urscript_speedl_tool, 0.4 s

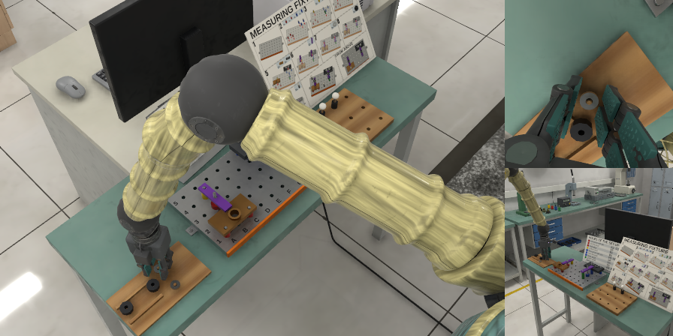R -252 1179 628, 0 100 0, 97 0 -25, 29. Camera 1212, -2 79 61, 100 3 0

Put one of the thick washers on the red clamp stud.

speedl(in_tool([0.002, 0.002, -0.005, 0.00, 0.00, 0.00]), a=5)
rq_move(254)
